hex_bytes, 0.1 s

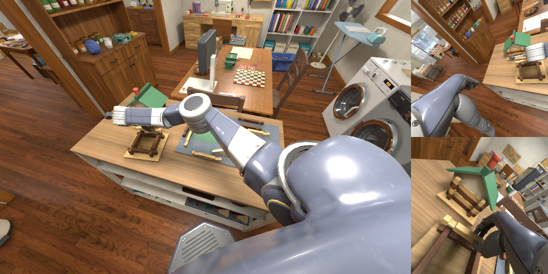R -298 549 501, 1 100 6, 14 -6 99, 11, tips 15 34 124, 24 60 125, 6 60 126, -10 43 56, -22 42 51. L -472 219 159, 0 100 0, 47 0 -88, 96, tips 15 12 123, 21 -106 124, 4 -106 125, -13 -107 122, -28 -104 102. Base. Head -28 51. Camera 646, 0 78 62, 100 0 0

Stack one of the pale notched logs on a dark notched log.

800800800800800800FFF800800800800800800800800800800800800800800800800800800800800800000800800800800800800800800800800800800800800800800800800800800
